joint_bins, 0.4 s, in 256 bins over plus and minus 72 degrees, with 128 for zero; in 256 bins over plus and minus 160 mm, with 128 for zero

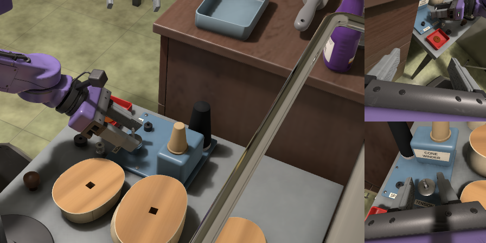R joints 112 10 51 104 18 43 95, 558 87 59, 67 46 -58, 56 -83 0, 45. L joints 128 139 66 143 86 81 -51, 351 322 158, 58 -59 -56, -64 -76 14, 94. Torso joints 606. Camera 1088 -497 838, -42 59 -68, 78 62 6

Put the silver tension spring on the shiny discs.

135 132 129 136 131 130 127 121 128 128 128 128 128 128 128 255 128
